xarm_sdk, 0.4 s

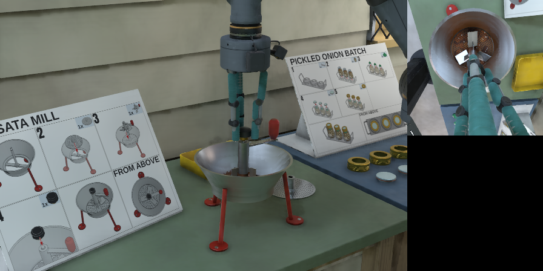R 396 406 215, 0 0 -100, 74 68 0, 32. Base. Camera -533 1088 616, 80 -50 -34, -53 -85 0
arm.set_servo_cartesian([396.4, 406.3, 215.2, -180.0, -0.2, 132.6])
arm.set_gripper_position(213)
base.move(0.0, 0.0, 0.0)

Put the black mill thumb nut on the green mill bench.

arm.set_servo_cartesian([396.4, 406.3, 218.2, -180.0, -0.2, 184.3])
arm.set_gripper_position(160)
